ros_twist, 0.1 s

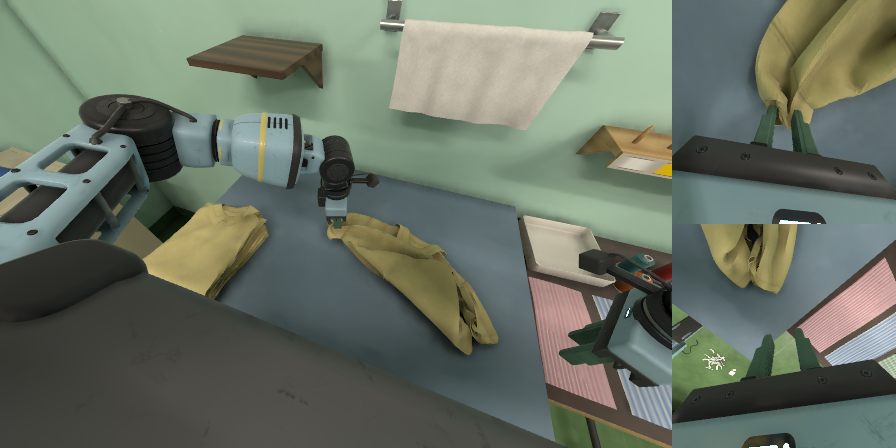R 368 -297 135, 0 0 -100, 87 -50 0, 29. L 548 156 43, 9 0 -100, -95 -31 -8, 22. Base. Head 20 52. Camera 179 26 520, 58 21 -78, 35 -94 0

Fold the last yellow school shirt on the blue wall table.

right_twist: {linear: {x: 0.035, y: 0.034, z: -0.029}, angular: {x: 0.00, y: 0.00, z: -0.17}}
right_gripper: {position: 0.026}
left_twist: {linear: {x: 0.011, y: 0.001, z: 0.074}, angular: {x: -0.01, y: 0.13, z: 0.64}}
left_gripper: {position: 0.022}
cmd_vel: {linear: {x: 0.000, y: 0.000}, angular: {z: 0.00}}
head: {pan: 0.00, tilt: 0.00}
